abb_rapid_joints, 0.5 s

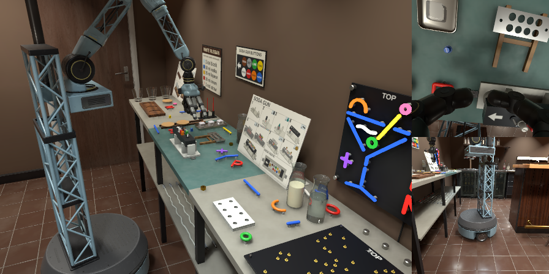R joints 2 35 -19 121 18 26 62, 582 -189 1040, -1 -5 -100, -13 -99 5, 19, tips 0 -22 157, 30 125 157, 0 20 160, -30 125 157. Torso joints 680. Base. Camera -291 -1566 1554, 54 76 -37, 81 -58 0
MoveAbsJ [2.3,35.1,-19.4,120.6,18.3,26.4,62.5], vmax, fine, tool0;
g_MoveTo 19.3;
Set_thumb [0.0,-22.1,157.5];
Set_index [30.3,124.7,156.8];
Set_middle [0.0,20.5,160.2];
Set_ring [-30.3,124.8,156.9];
Set_torso [680.1];
Set_base [0.0,0.0,0.0];

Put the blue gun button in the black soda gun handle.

MoveAbsJ [0.5,40.1,-11.9,116.8,10.6,21.7,48.5], vmax, fine, tool0;
g_MoveTo 19.4;
Set_thumb [0.0,-21.5,157.6];
Set_index [30.3,124.3,156.8];
Set_middle [0.0,20.1,160.2];
Set_ring [-30.3,124.5,157.2];
Set_base [0.1,0.0,0.0];
